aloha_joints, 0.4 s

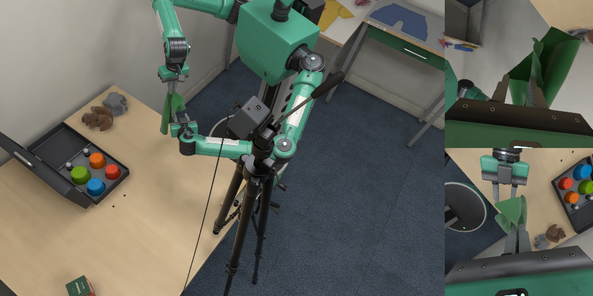R joints 114 16 -100 85 -73 88 -13, 617 -17 409, 9 -3 -100, 98 -17 10, 3. L joints 72 31 -81 77 -33 71 -88, 592 12 253, -44 -84 -31, 89 -46 0, 37. Torso joints 621. Base. Camera 1176 810 1418, -44 -39 -81, -76 64 11
[1.250, 0.537, -1.414, 1.346, -0.576, 1.246, -1.538, 0.34, 1.988, 0.288, -1.744, 1.488, -1.270, 1.543, -0.235, 0.02, 0.621, 0.000, 0.000, 0.000]

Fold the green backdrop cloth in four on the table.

[1.254, 0.555, -1.404, 1.331, -0.571, 1.280, -1.546, 0.34, 1.989, 0.288, -1.744, 1.488, -1.270, 1.543, -0.235, 0.05, 0.621, 0.000, 0.000, 0.000]
